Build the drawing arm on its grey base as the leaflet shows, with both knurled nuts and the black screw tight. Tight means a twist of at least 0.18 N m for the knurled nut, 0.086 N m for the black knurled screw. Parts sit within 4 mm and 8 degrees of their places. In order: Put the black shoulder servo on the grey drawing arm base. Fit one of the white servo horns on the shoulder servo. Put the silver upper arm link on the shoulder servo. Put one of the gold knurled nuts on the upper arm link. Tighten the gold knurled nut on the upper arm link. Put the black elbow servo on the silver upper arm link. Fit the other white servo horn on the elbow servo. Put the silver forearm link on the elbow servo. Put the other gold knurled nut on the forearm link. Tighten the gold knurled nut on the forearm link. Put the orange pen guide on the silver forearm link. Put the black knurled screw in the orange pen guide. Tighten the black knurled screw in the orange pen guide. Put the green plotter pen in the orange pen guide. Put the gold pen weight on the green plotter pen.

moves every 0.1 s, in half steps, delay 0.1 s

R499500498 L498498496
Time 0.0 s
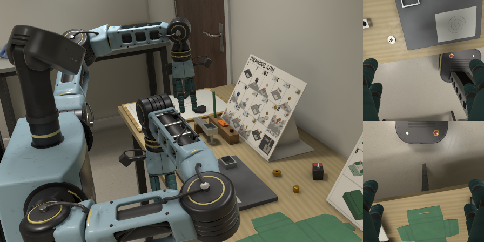C524 R478651488500600500483500599111t519434631i519566631m481566631r481434631e503612418 L491633595500600500517500401112t519566631i519434631m481434631r481566631e414586592

B502502503
B506509512
L498500501 B512518524
B517527536
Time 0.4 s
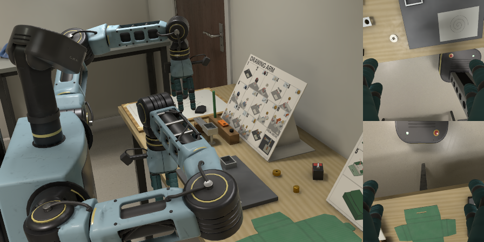C524 R479651493500600500480500598111t519434631i519566631m481566631r481434631e507612426 L488632600500600500520500402112t519566631i519434631m481434631r481566631e412586596

R499500509 B522535547
B526542557
B530547565
R496498500 B532552570
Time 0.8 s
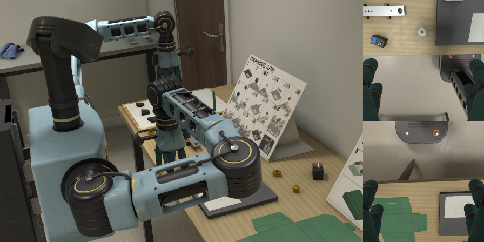C524 R482651530500600500461500592111t519434631i519566631m481566631r481434631e521612462 L470633637500600500539500408112t519566631i519434631m481434631r481566631e399586615

B534556574
B534558577
B534557577
B533556575
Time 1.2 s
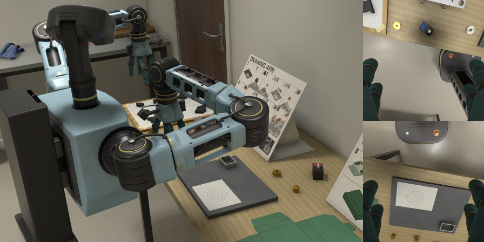C524 R477651569500600499443500582111t519434631i519566631m481566631r481434631e530612515 L444633671500600500557500418112t519566631i519434631m481434631r481566631e375586636

B532553571
B530548565
B527542557
B522535548
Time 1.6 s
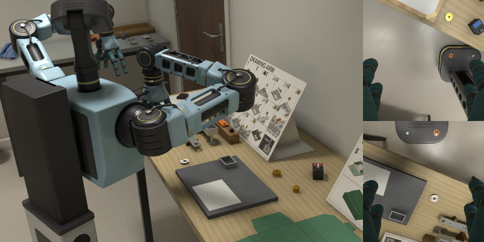C524 R464651607500600499427500568111t519434631i519566631m481566631r481434631e527612562 L409633700500600500573500432112t519566631i519434631m481434631r481566631e352586650

B517528538
B513519526
B507510514
hold
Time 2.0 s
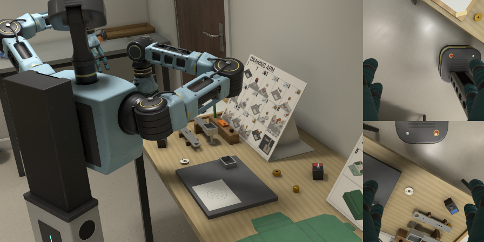C524 R457651618500600499422501563111t519434631i519566631m481566631r481434631e524612581 L396633707500600499578500437112t519566631i519434631m481434631r481566631e341586654

hold
hold
hold
hold
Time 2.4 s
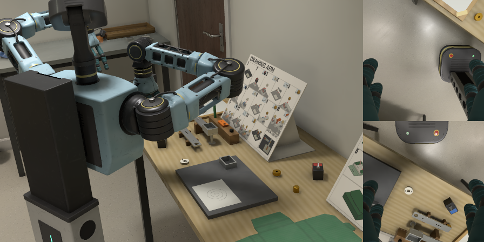C524 R458651617500600500422500563111t519434631i519566631m481566631r481434631e523612582 L397633706500600500578500437112t519566631i519434631m481434631r481566631e341586654

hold
hold
hold
R532506489500520500500t500512500i500488500m500488500r500512500e524484468 L500498496
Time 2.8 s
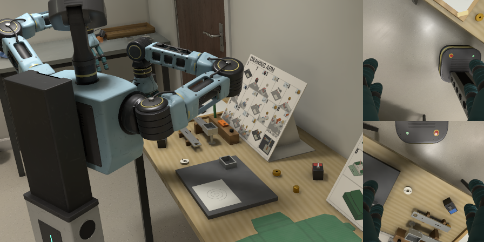C524 R458651617500600500423500564111t519435631i519565631m481565631r481435631e523612582 L397633706500600500578500437112t519566631i519434631m481434631r481566631e341586654

R567516483500540500500e543482438
R603522476500560500500t500511500i500489500m500489500r500511500
R620526471500570500500t500510499i500490499m500490499r500510499
R630528469500574500500t500511500i500490500m500490500r500510500
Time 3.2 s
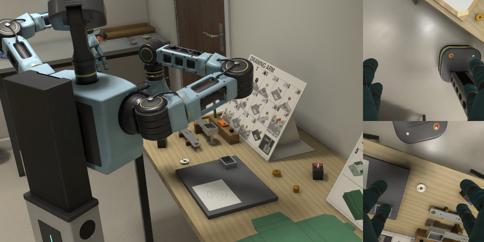C524 R473655615500600500446500584088t519448631i519552632m481552632r481448632e533612568 L397633706500600500578500437112t519566631i519434631m481434631r481566631e341586654

R632532468500576500500t500511500i500489500m500489500r500511500
R633532470499576498500t500512500i500489500m500489500r500511500
R633532470499576498500t500511500i500489500m500489500r500511500
R635532469499576498500t500512500i500489500m500489500r500511500
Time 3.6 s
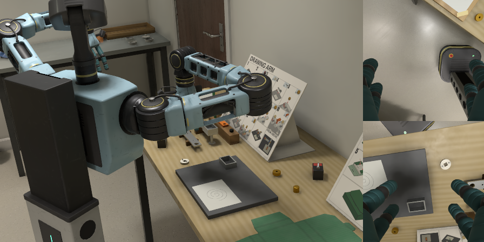C524 R497661610499600500490500600060t519463631i519540631m481540631r481460631e540616547 L397633706500600500578500437112t519566631i519434631m481434631r481566631e341586654

R635534469499574498500t500505500i500489500m500489500r500511500
R635534469499574498500t500504500i500495500m500495500r500505500e500512422
R635534471498572496500t500501500i500499500m500499500r500501500e497508432
R635534471498572496500t500506499i500494499m500494499r500506499
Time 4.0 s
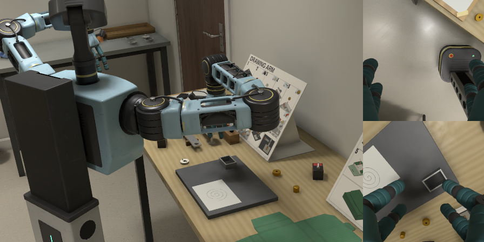C524 R524668604499600500540500591045t519470631i519532632m481532631r481468632e541619531 L397633706500600500578500437112t519566631i519434631m481434631r481566631e341586654

R635534471499572498500t500501500i500499500m500499500r500501500
R635534471499574498500t500504499i500493499m500493499r500507499
R635534471499574498500t500498500i500500499m500500499r500500499
R635532471500574496500i500501500m500501500r500499500
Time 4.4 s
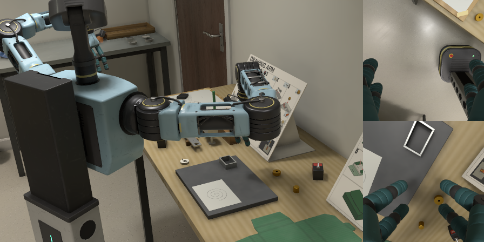C524 R545673600498600500573501569038t519473631i519527631m481527631r481473631e540622524 L397633706500600500578500437112t519566631i519434631m481434631r481566631e341586654

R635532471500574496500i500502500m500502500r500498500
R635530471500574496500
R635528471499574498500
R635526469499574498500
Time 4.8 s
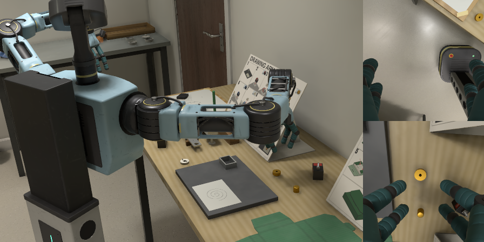C524 R570678595499600500596501529042t519471631i519529631m481529631r481471631e540624525 L397633706500600500578500437112t519566631i519434631m481434631r481566631e341586654

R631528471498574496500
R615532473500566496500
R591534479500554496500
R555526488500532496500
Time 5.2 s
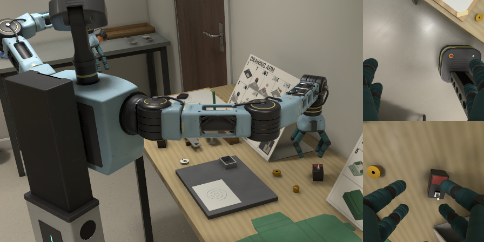C524 R591684590498600500599502488042t519471631i519529631m481529631r481471631e541626533 L397633706500600500578500437112t519566631i519434631m481434631r481566631e341586654

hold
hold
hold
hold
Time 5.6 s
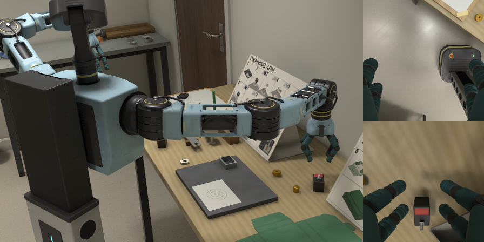C524 R594686590500600500598500482042t519471631i519529631m481529631r481471631e541626535 L397633706500600500578500437112t519566631i519434631m481434631r481566631e341586654

hold
R497488477
R492480456
R487480427500502500500
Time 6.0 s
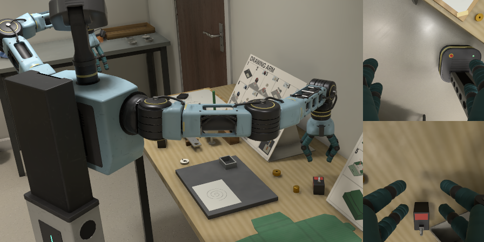C524 R594684586501600500598499482042t519471631i519529631m481529631r481471631e541626531 L397633706500600500578500437112t519566631i519434631m481434631r481566631e341586654

R483492414
R481508419
R480518437501500502500
R484516463
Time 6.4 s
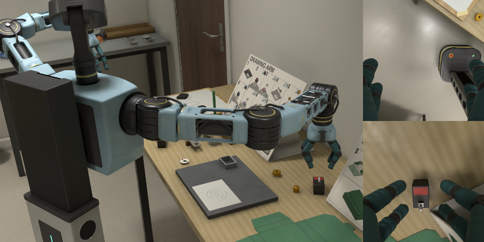C524 R591685572501600500598499481042t519471631i519529631m481529631r481471631e538625517 L397633706500600500578500437112t519566631i519434631m481434631r481566631e341586654

hold
hold
hold
R497498499
R497500497
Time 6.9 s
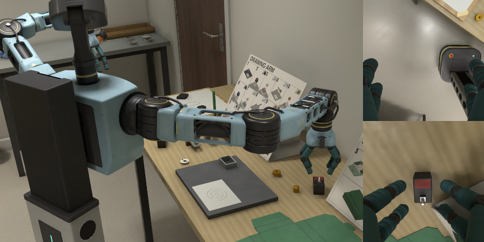C524 R590686571500600500598500481042t519471631i519529631m481529631r481471631e538625515 L397633706500600500578500437112t519566631i519434631m481434631r481566631e341586654

R496510491
R495524483500498500500
R496538484e497502493
R496544491e500502500
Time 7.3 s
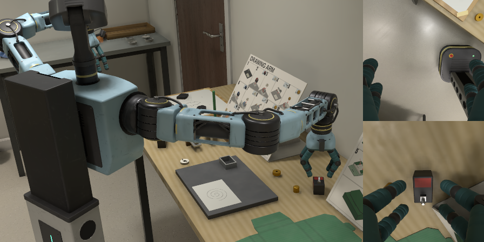C524 R589691569500600500598500482042t519471631i519529631m481529631r481471631e537626514 L397633706500600500578500437112t519566631i519434631m481434631r481566631e341586654

R498540496
R499532498
R497518499
R497508499
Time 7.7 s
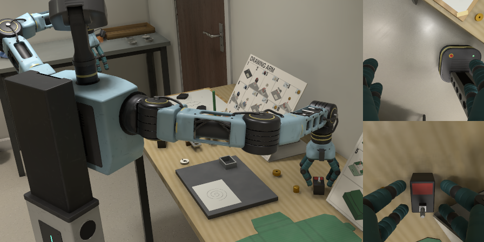C524 R590696569500600500598500482042t519471631i519529631m481529631r481471631e537627515 L397633706500600500578500437112t519566631i519434631m481434631r481566631e341586654

hold
Rt500506500i500495500m500495500r500505500
Rt500501500i500498500m500498500r500502500
Rt500507499i500489498m500489498r500511498
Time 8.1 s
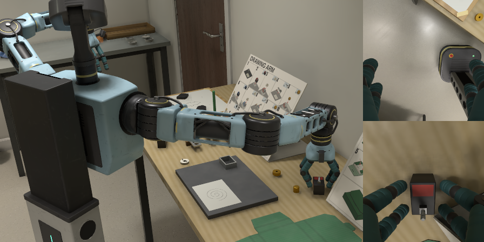C524 R589696569500600500598500482036t519474631i519526631m481526631r481474631e537627515 L397633706500600500578500437112t519566631i519434631m481434631r481566631e341586654

Rt500505500i500496500m500496500r500504500
Rt500504500i500496500m500496500r500504500
Rt500500501m500499500r500501500
Rt500506498i500489497m500489497r500511497
Rt500512496i500480493m500480493r500520493
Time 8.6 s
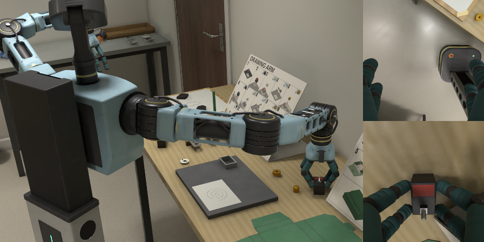C524 R589696569500600500598500482028t519478631i519521630m481522630r481478630e537627514 L397633706500600500578500437112t519566631i519434631m481434631r481566631e341586654

Rt500515494i500477491m500476491r500524491
Rt500514495
Rr500522491
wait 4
R497498499
hold
hold
R487472505
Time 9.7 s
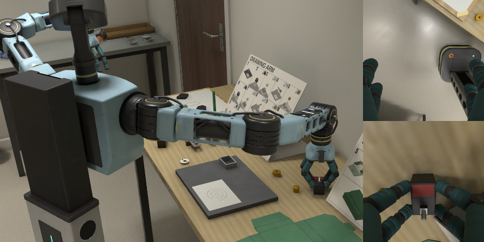C524 R589696569500600500598500482026t519479630i519521630m481521630r481479630e537627514 L397633706500600500578500437112t519566631i519434631m481434631r481566631e341586654

R472448516500498500500
R444432537
R416432557500496500500
R393442575
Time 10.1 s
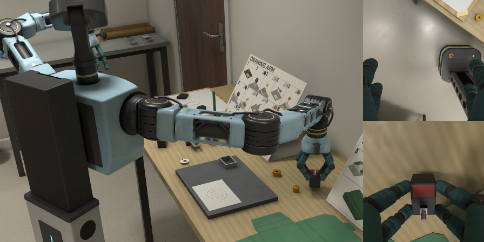C524 R581686575500600500599500483026t519479630i519521630m481521630r481479630e537625512 L397633706500600500578500437112t519566631i519434631m481434631r481566631e341586654

R381452583500496500500
R373470586499488503500
R370484583499476503500e514494539
R365494583499466503500
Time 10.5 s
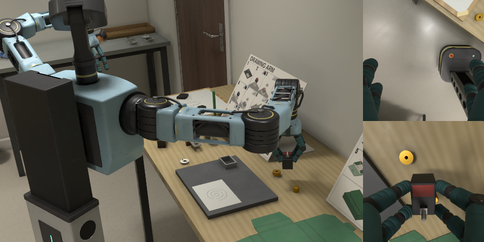C524 R562680588501600500599499488026t519479630i519521630m481521630r481479630e538624516 L397633706500600500578500437112t519566631i519434631m481434631r481566631e341586654

R364498579501458502500
R364502579501454502500
R367506575501452502500
R383516567501456502500
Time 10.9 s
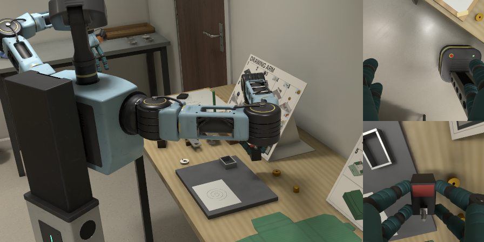C524 R536680604501600500599499517026t519479630i519521630m481521630r481479630e541625528 L397633706500600500578500437112t519566631i519434631m481434631r481566631e341586654

R403522554501464502500
R438518533501476502500
R471510514
hold
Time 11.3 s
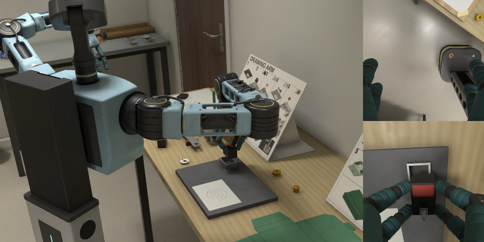C524 R523684612501600500594499534026t519479630i519521630m481521630r481479630e541627537 L397633706500600500578500437112t519566631i519434631m481434631r481566631e341586654

hold
hold
R499498498
hold
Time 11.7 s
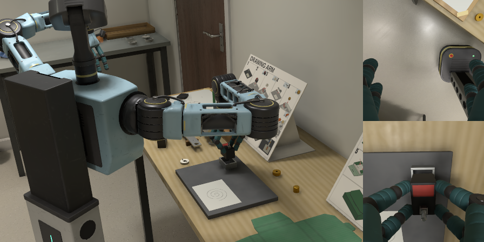C524 R523684612500600500594500534026t519479630i519521630m481521630r481479630e541627537 L397633706500600500578500437112t519566631i519434631m481434631r481566631e341586654

R499504498
R498516496e500500500
R498522496501502497500e500498504
R497520499e500502504
R499516498
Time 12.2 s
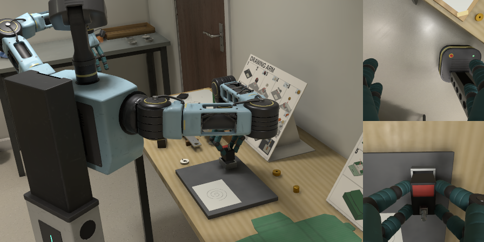C524 R523687612501600500594499533026t519479630i519521630m481521630r481479630e541627538 L397633706500600500578500437112t519566631i519434631m481434631r481566631e341586654

R499512498
R499514498
R499516498
R499520498
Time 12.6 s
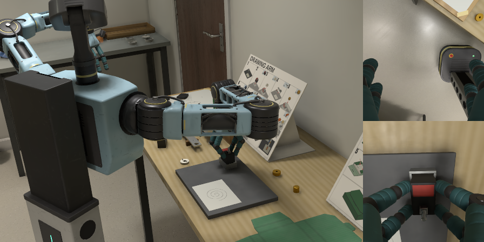C524 R523690612501600500594499533026t519479630i519521630m481521630r481479630e541628538 L397633706500600500578500437112t519566631i519434631m481434631r481566631e341586654

R499520498
R499516498
R499510498
hold
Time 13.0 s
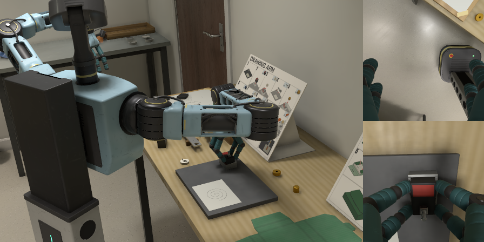C524 R523693612501600500594499533026t519479630i519521630m481521630r481479630e541629538 L397633706500600500578500437112t519566631i519434631m481434631r481566631e341586654

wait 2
Rt500509497i500483493m500482493r500517494
Rt500503499i500494498m500494498r500506498
Rt500499500i500501500m500501500r500499500
Rt500497500i500503500m500503500r500497500
Rt500497500i500504500m500504500r500496500
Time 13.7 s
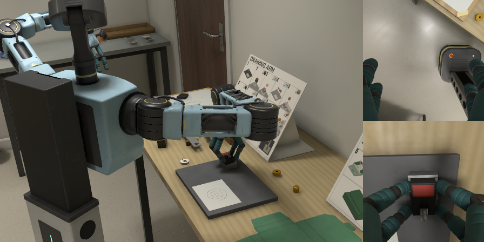C524 R523693612501600500594499533031t519476630i519524630m481524630r481477630e541629538 L397633706500600500578500437112t519566631i519434631m481434631r481566631e341586654

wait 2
Rt500498500i500502500m500502500r500498500
Rt500498501i500502501r500498501
Rt500498501
Rm500501501
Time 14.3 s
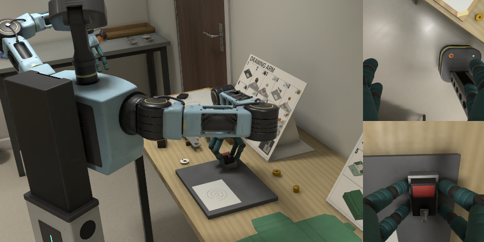C524 R522693612501600500594499533039t519472631i519528631m481528631r481472631e541629538 L397633706500600500578500437112t519566631i519434631m481434631r481566631e341586654

Rr500499500
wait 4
R500500496
hold
hold
hold
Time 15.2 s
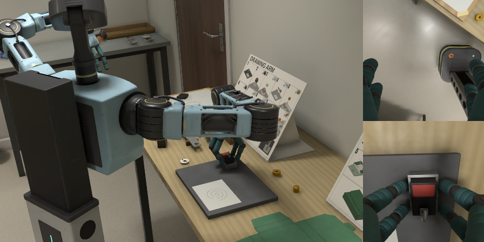C524 R523693612501600500594499533039t519472631i519528631m481528631r481472631e541629538 L397633706500600500578500437112t519566631i519434631m481434631r481566631e341586654

R501478497t500499500i500501500
R499454498500498500500
R496438500500492500500
R489438505498482501500
R469456515497452499500
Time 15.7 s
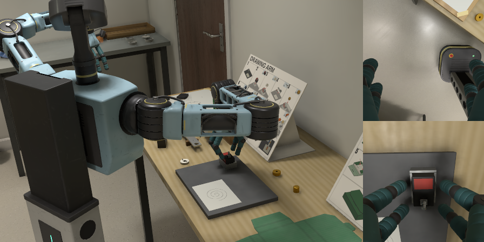C524 R522685612501600501593499536041t519471631i519528631m481528631r481472631e541627538 L397633706500600500578500437112t519566631i519434631m481434631r481566631e341586654

R450478525496420500500e498488551
R434500530497398497500
R428512530497390497500
R425520529497388497500
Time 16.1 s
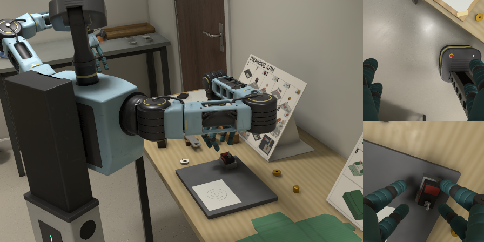C524 R512682617503600499559499581041t519471631i519529631m481528631r481472631e540626547 L397633706500600500578500437112t519566631i519434631m481434631r481566631e341586654

R424524530497388497500
R425526529499388498500e481508564
R428526530499388498500e479504563
R436522533501388497500e481502553
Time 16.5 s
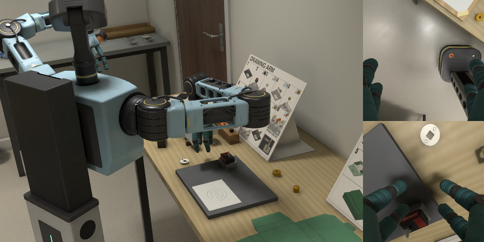C524 R498687623505600500492500600041t519471631i519529631m481528631r481472631e537627559 L397633706500600500578500437112t519566631i519434631m481434631r481566631e341586654

R445522534501388497500e479502552
R453528533503394497500
R462534529503408497500
R477526518504440498500
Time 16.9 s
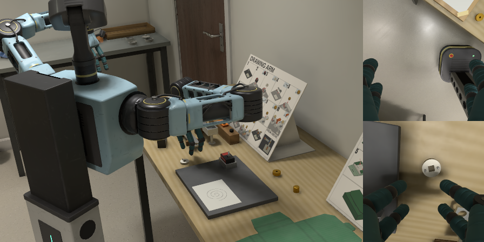C524 R489692629506600504433501574041t519471631i519529631m481528631r481472631e533628567 L397633706500600500578500437112t519566631i519434631m481434631r481566631e341586654

R490512508502472499500
R497502499
hold
hold
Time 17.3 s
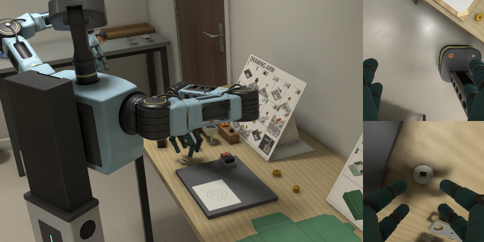C524 R488694631506600506424501565041t519471631i519529631m481528631r481472631e533629569 L397633706500600500578500437112t519566631i519434631m481434631r481566631e341586654

R500518496501500502500
R500536494
R500544494503500501500
R500538496
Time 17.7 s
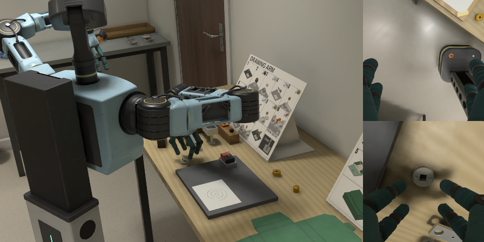C524 R488698630505600506424500565041t519471631i519529631m481528631r481472631e533631568 L397633706500600500578500437112t519566631i519434631m481434631r481566631e341586654

R501522497
hold
hold
Rt500505500i500495500m500494500r500505500
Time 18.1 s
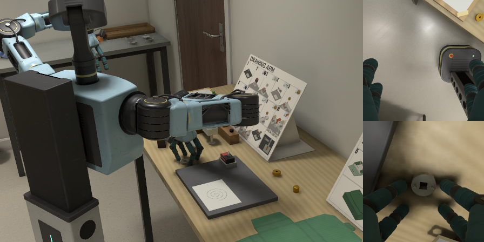C524 R488701630505600507424500565041t519471631i519528631m481528631r481472631e533633568 L397633706500600500578500437112t519566631i519434631m481434631r481566631e341586654

hold
Ri500495500m500494500r500505500
Rt500505500i500495500m500495500r500505500
R499502498t500505500i500495500r500505500
